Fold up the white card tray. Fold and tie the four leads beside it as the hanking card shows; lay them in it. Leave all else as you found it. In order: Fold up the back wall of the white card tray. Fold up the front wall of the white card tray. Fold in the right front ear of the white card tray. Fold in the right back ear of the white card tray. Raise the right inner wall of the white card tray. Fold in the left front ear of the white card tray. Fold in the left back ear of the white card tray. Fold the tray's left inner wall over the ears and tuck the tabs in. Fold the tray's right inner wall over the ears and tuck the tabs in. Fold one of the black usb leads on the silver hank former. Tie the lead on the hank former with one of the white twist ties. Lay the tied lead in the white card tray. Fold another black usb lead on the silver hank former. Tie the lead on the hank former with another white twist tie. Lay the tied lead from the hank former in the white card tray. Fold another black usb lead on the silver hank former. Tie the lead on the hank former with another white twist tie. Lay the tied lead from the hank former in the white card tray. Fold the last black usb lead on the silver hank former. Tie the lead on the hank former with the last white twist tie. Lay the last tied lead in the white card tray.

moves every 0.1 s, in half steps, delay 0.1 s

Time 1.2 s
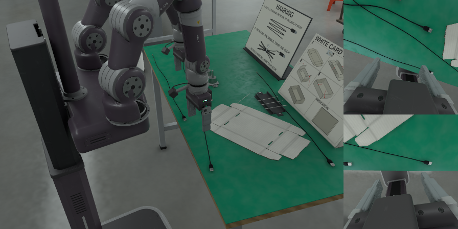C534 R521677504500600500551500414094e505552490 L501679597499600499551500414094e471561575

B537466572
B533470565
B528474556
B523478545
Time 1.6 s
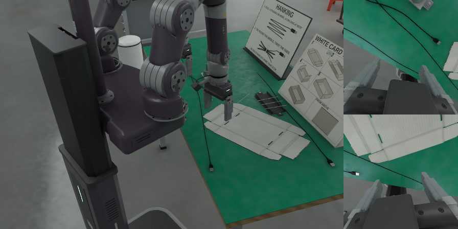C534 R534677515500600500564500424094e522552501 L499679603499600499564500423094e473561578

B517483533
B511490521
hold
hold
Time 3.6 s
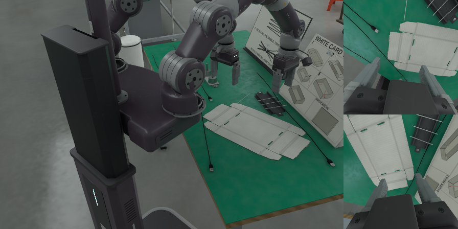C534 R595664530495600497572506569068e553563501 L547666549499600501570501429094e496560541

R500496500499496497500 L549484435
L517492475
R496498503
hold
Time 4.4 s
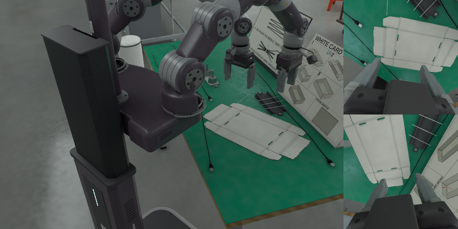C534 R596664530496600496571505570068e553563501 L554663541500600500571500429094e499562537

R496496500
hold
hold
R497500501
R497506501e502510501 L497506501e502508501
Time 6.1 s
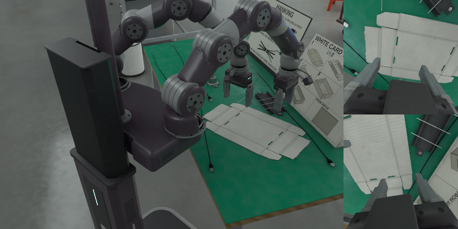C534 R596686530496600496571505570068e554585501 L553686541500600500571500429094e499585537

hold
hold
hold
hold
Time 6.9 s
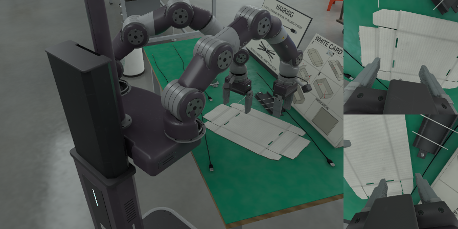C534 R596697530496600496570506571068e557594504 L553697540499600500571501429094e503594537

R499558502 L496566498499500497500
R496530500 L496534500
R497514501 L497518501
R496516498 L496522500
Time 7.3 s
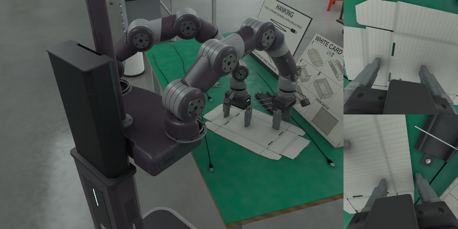C534 R597707530497600497570504571068e559600505 L553708540500600500571500429094e506600537

hold
hold
R495518497498498504493
R493520496
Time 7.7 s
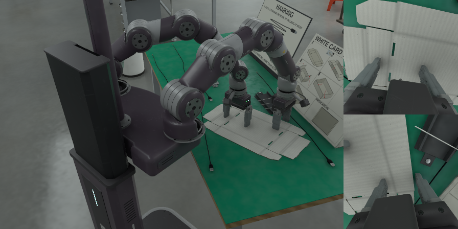C534 R597708530498600497570503571068e559600505 L553708540500600501571500429093e506600537

hold
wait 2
R493520496499498502500
R495518497507500495493
R496514498515500488500
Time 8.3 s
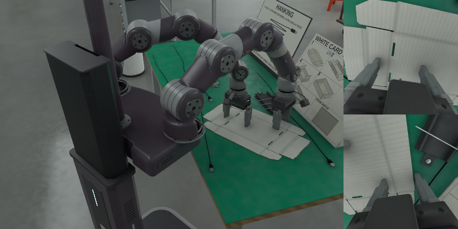C534 R596707530498600498570503572061e559599504 L553708540500600501571500429093e506600537

R497512501521500481493
R497512501522500480500
R499514502522500480500
R499514502519500481500
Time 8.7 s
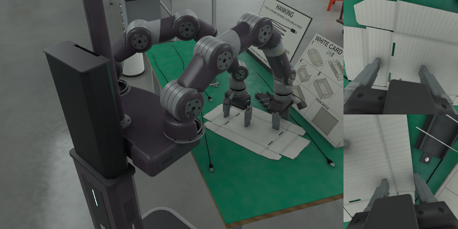C534 R596706530511599511569485571060e556593501 L553708540500600501571500429093e506600537

R499514502517500484500
R504514505516500486493
R506516505514502487500
R509516509511502488497
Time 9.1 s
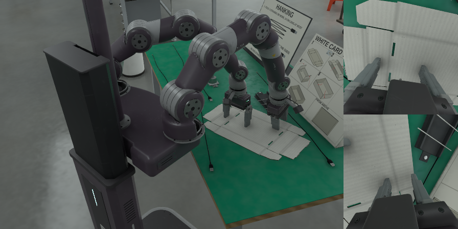C534 R595705529521595522566470569048e553592497 L553708540501600501571500429093e506600537

R509516509 L496522500
hold
hold
R511504510
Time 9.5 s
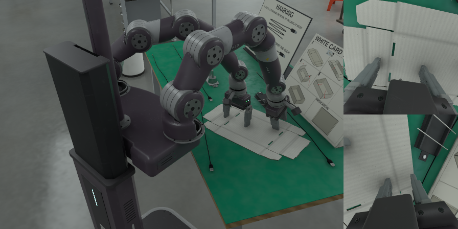C534 R595705529523594524566467568046e552592496 L553708540500600501571500429093e506600537

R512494513504500497507
R512492513496500503500
R509496514490500511500
R503502508485500517508
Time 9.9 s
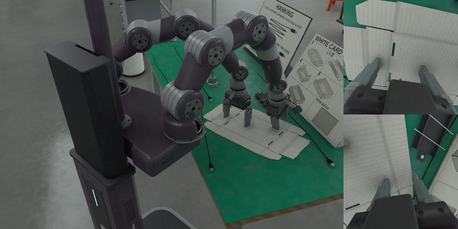C534 R596704530519596520567472569053e555590499 L553708540500600500571500429093e506600537

R500500504480500521500
R499500502474500525507
R502500501473500527500
R500502500474500525500
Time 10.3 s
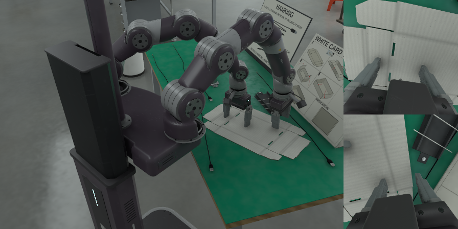C534 R596704531505600505569493572068e558594503 L553708540500600500571500429093e506600537

R500506500483500516500
R498512499
R500514500
R497516501
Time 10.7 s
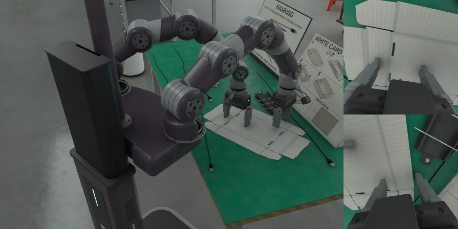C534 R596706530495600495569507572068e560599506 L553708540500600500571500429093e506600537

R499514502
R499512502
R499514502
hold
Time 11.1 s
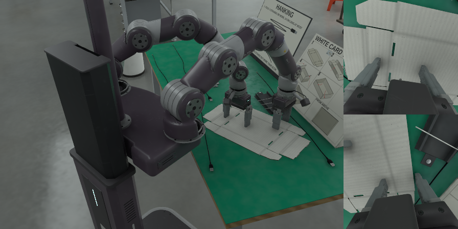C534 R596707530496600496570506572067e560600506 L553708540500600500571500429093e506600537

hold
R496514498499500502493
R495514497
R496514495498500504493
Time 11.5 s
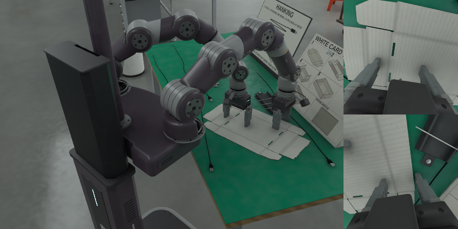C534 R597707531498600497570504572061e560599506 L553708540500600500571500429093e506600537

R494514495
R494514495498500504493
hold
R494514495498500504493
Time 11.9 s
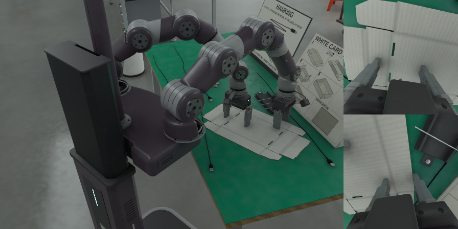C534 R597707531497600497570504572055e560600506 L553708540500600500571500429093e506600537

hold
R492514494498500504493
R490514493
R490514493499500502500
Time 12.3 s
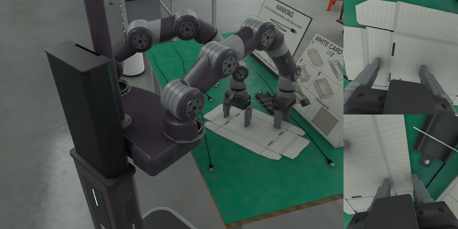C534 R597707531497600497570504572050e560600506 L553708540500600500571500429093e506600537

R490514493507500495500
R490512493516500486500
R490512493521500481506
R490512493519500481500
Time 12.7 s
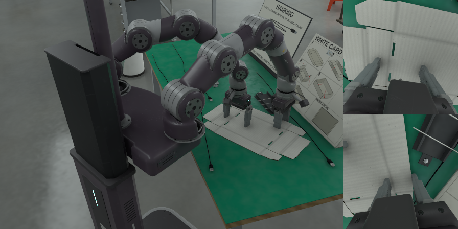C534 R597707531505600505569493572050e558595503 L553708540500600500571500429093e506600537

R492512494518500482500
R492512494516500486500
R493512496515500488500
R497512496514500487500
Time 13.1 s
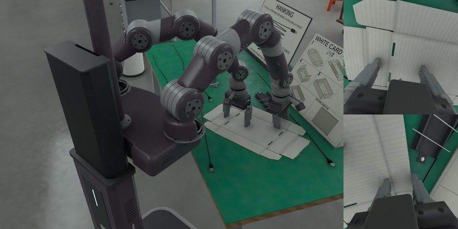C534 R596705531518596520567473569045e556591500 L553708540500600500571500429093e506600537

R497512496508502488500
R497514496506502492500
R499516497505500496500
hold
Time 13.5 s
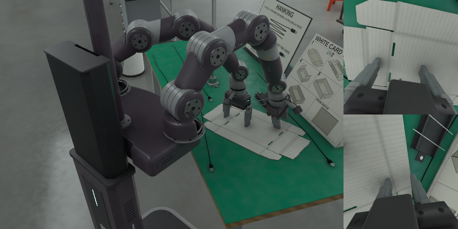C534 R596705530524594525565465567044e552592496 L553708540500600500571500429093e506600537

hold
hold
R498504499
R498494499499500502516
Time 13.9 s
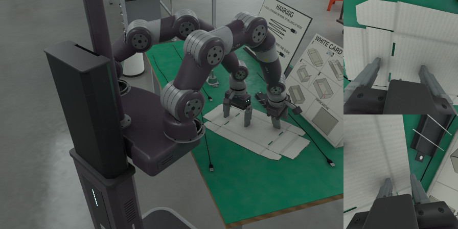C534 R596705530524594525565465567044e552592496 L553708540500600500571500429093e506600537

R498492499495500506500
R495498497489500512500
R497500501486500515515
R496504500482500518500
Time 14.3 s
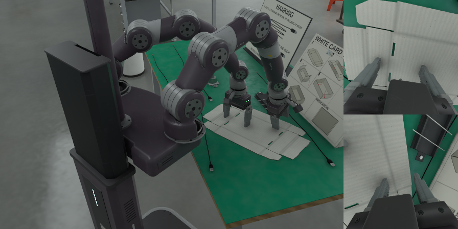C534 R596704530518596521567473569073e556589500 L553708540500600500571500429093e506600537

R495502497476500521515
R494502495474500525500
R494500495474500525500
R497504496479500519500
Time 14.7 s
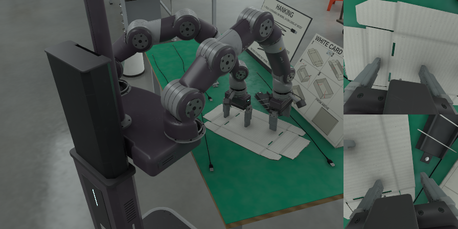C534 R595704529503600504569496572090e558593504 L553708540500600500571500429093e506600537

R498510499
R497516501
R499518502
R499520502
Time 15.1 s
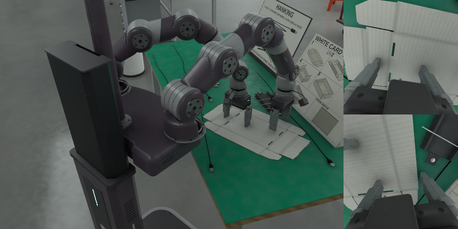C534 R594706529497600496569505572090e560597505 L553708540500600500571500429093e506600537

R500520500
R498520499499500502500
hold
hold
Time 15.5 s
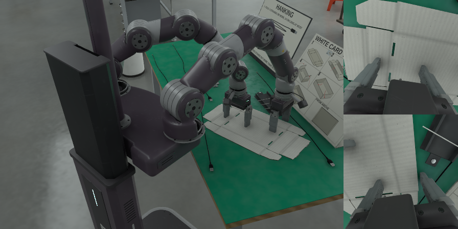C534 R595708529498600498569503572088e560597505 L553708540500600501571500429093e506600537

R496520498498500504463
R496520495
R496522495
R492522494
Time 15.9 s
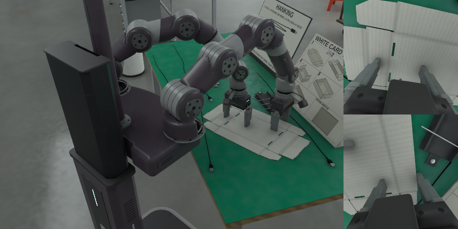C534 R595707530498600497570503572065e560598505 L553708540500600500571500429093e506600537

hold
R486522488498498504500
hold
hold
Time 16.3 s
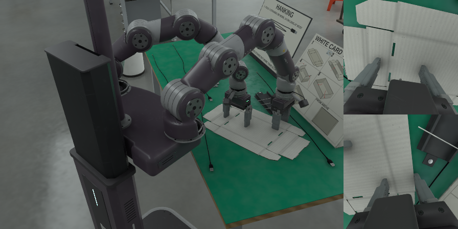C534 R596708530498600497570503571060e560598505 L553708540500600500570500429093e506600537

hold
hold
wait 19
R486520488503498499500
R486518488508498493500
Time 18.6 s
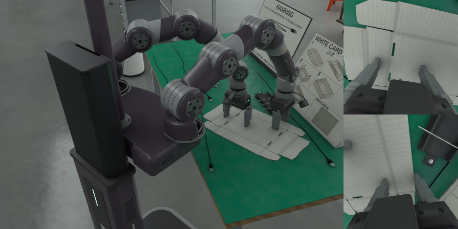C534 R596707530499600498570502571060e560597505 L553708540500600500570500429093e506600537

R486516488512498490500
R486516488509498491500
R486518488507498495500
hold
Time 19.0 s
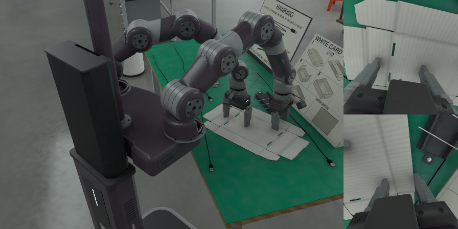C534 R595706530507600506570491571059e558593503 L553708540500600500570500429094e506600537

R488520489499498502500
hold
hold
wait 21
R487518491506498496500
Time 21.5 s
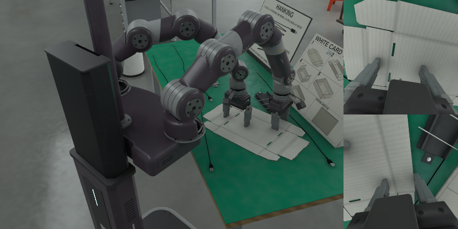C534 R595707530507600506570491571059e558593503 L553708540500600500570500429094e506600537

R487516491511498492500
R487514491513498488500
R488514489510498489500
R489516490505498494500
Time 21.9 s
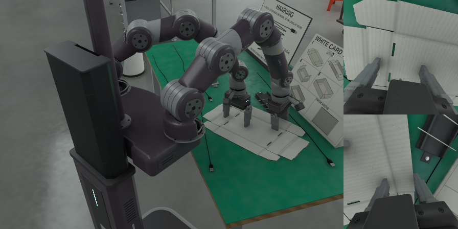C534 R595706529514598514569480570058e557590501 L553708540500600500570500429094e506600537

hold
hold
hold
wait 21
R489516495506498496500
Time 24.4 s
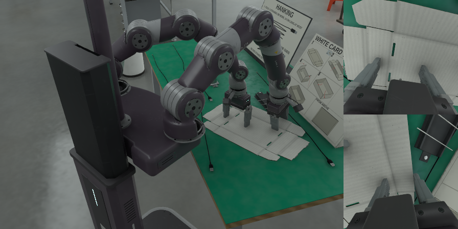C534 R595705529516597516568477569058e557590501 L553708540500600500570500429094e506600537

R488514492510498489500
R491514491510498489500
R489514490507498490500
R491514491507498490500
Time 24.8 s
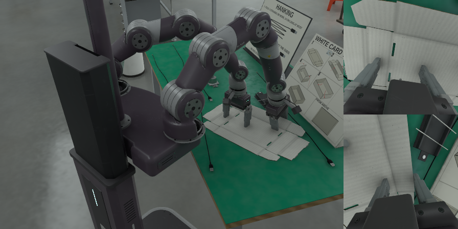C534 R595704529523594524566467567057e551591496 L553708540500600500570500429094e506600537

R491516491506498492500
R491518491505498496500
hold
hold
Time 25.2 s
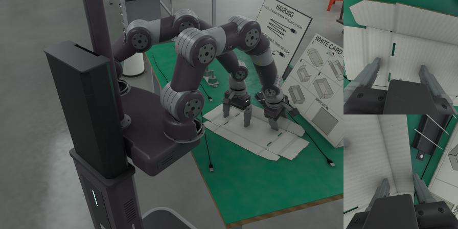C534 R594704529529591529564459565056e545594492 L553708540500600500570500429094e506600537

hold
hold
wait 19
R496510495496498503510 L499524502500498500500
R500498500496498503503 L499526502
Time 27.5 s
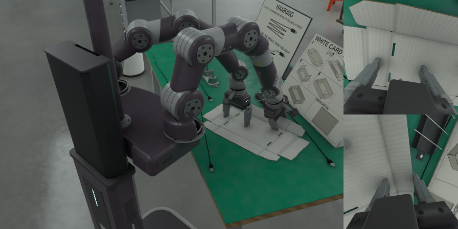C534 R594703529528592529564460565056e546593492 L553708540500600500570500429094e506600537

R504498505492498507500 L499526502502496501500
R505502507488500514500
R509502509485500517500
R507502508485500517500e533492528 L497528501
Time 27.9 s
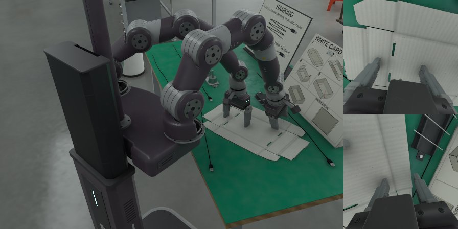C534 R595703530522595523566468568059e555588499 L553708540500600500570501429093e506600537

R509500509486502515500
R512498508484502514500
R509504505478500520500
R505512503472500528500
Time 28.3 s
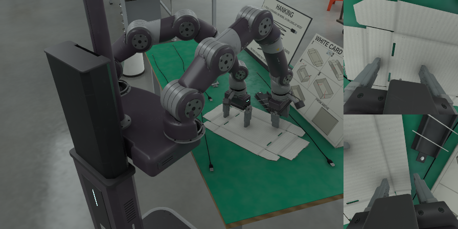C534 R596703531511599511570485570059e557591503 L553708540500600500570500429093e506600537

R500516500470500532500
R496516495472500528500 L499530502
R496512495480500521500
R496508498490500511500
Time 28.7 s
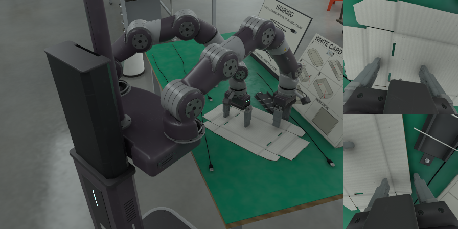C534 R596706530490599490570514570059e561603507 L553708540500600500570500429093e506600537

R500504500
hold
hold
R493502492
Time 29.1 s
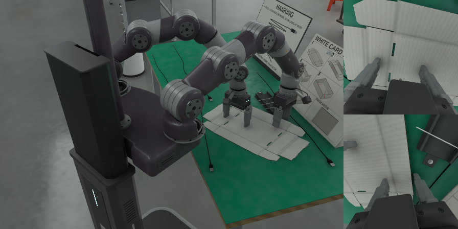C534 R596706530488599488570517570059e562603507 L553708540500600500570500429093e506600537

R489498483499502502500
R489488483
R489482486499500502495 L499530502504496502500
R488478485
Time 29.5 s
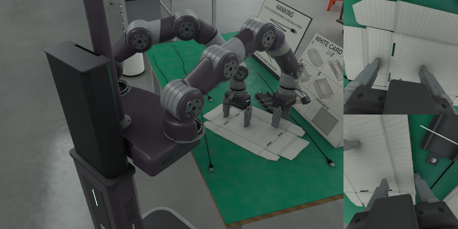C534 R594704528489599489570516569061e560599506 L553708540499600500570501429093e506600537

R484478483499500502489
R484480483500500500500
R483484480502500496489
R485488481506500492500
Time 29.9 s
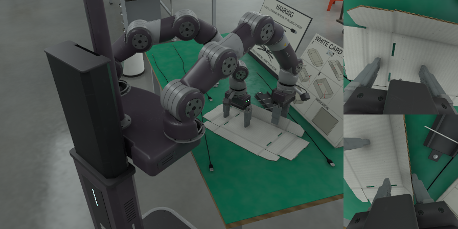C534 R592699526491599491570513570041e558592504 L553708540499600500570501428093e506600537

R485492481513500488489
R486496484513500488500
R485500481510500489500
R480508478
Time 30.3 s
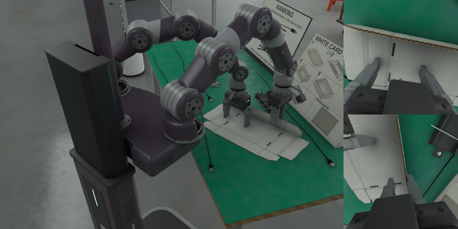C534 R589698523499600499571502570031e555585500 L553708540499600500570501428093e506600537

R478514477501500498500
R480520478
R484522483
R490518488
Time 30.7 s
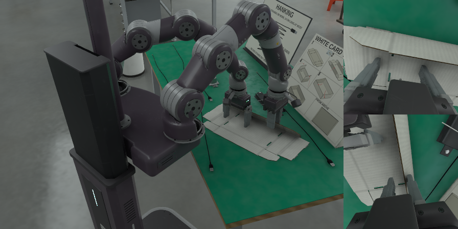C534 R585701519501600501571499570031e554584499 L553708540500600500570501428093e506600537

R497508496
R508490506
R519472519
R536468534
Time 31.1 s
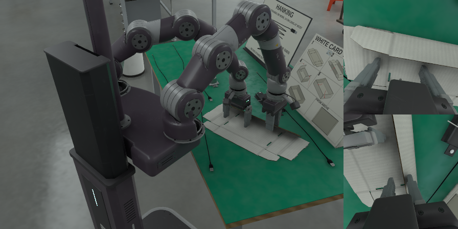C534 R586698520501600500571499570030e554584499 L553708540500600500570501428093e506600537

R544472541
R531468527
R504462502502500501522
R455470457503500499500
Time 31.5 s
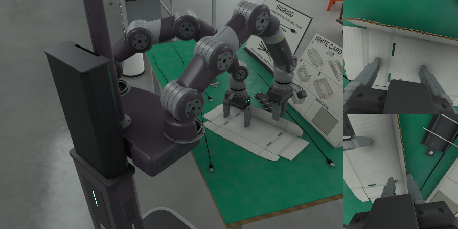C534 R592692525500600500571500570031e553582499 L553708540499600500570501428093e506600537

R413486415504500497530
R391496392505500496500
R391506392502500496506e463446450 Le506520496
R418544420501500498500e502492479
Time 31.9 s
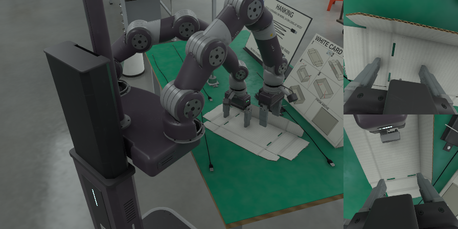C534 R571689505504600504571495570080e544570488 L553708540500600501570501428093e506600537

R452576453e537536503
R481564477e534540508
hold
hold
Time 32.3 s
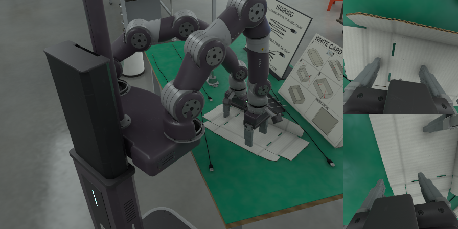C534 R565700499504600504571495570080e549575489 L553708540500600500570501428093e506600537

hold
hold
hold
R504504502
R507504504
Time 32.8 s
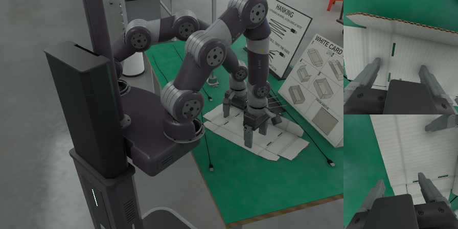C534 R565700499504600504571495570080e549575489 L553708540500600500570501428093e506601537

R507504504
hold
hold
R504524502
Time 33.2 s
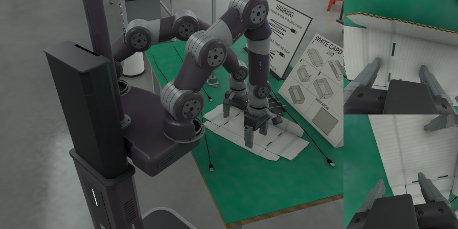C534 R565700499504600504571495570080e549575489 L553708540500600500570501428093e506601537

R502544501
R502542501
R502524501
R504514502
